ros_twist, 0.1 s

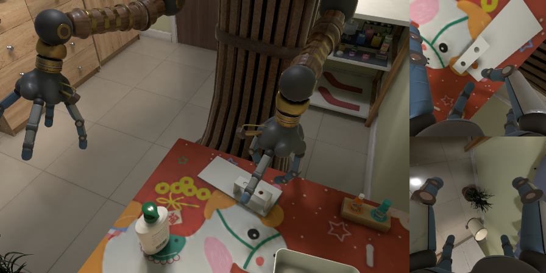R 707 -300 199, 50 -5 -87, 54 -76 35, 195, tips 0 -110 179, 110 0 179, 0 109 179, -110 0 179. L 432 258 87, 15 -2 -99, -14 -99 0, 29, tips 0 25 178, 144 0 160, 0 -24 177, -141 0 162. Base. Camera 1004 375 762, -63 -36 -69, -50 87 0

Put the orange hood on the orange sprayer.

right_twist: {linear: {x: 0.000, y: 0.000, z: 0.000}, angular: {x: 0.00, y: 0.00, z: 0.00}}
right_gripper: {position: 0.195}
right_thumb: {thumb_x: 0.000, thumb_y: 0.000, thumb_z: 0.000}
right_index: {index_x: 0.000, index_y: 0.000, index_z: 0.000}
right_middle: {middle_x: 0.000, middle_y: 0.000, middle_z: 0.000}
right_ring: {ring_x: 0.000, ring_y: 0.000, ring_z: 0.000}
left_twist: {linear: {x: -0.007, y: -0.004, z: -0.008}, angular: {x: 0.00, y: 0.00, z: 0.00}}
left_gripper: {position: 0.032}
left_thumb: {thumb_x: 0.000, thumb_y: 0.000, thumb_z: 0.000}
left_index: {index_x: 0.000, index_y: 0.000, index_z: 0.000}
left_middle: {middle_x: 0.000, middle_y: 0.000, middle_z: 0.000}
left_ring: {ring_x: 0.000, ring_y: 0.000, ring_z: 0.000}
cmd_vel: {linear: {x: 0.000, y: 0.000}, angular: {z: 0.00}}
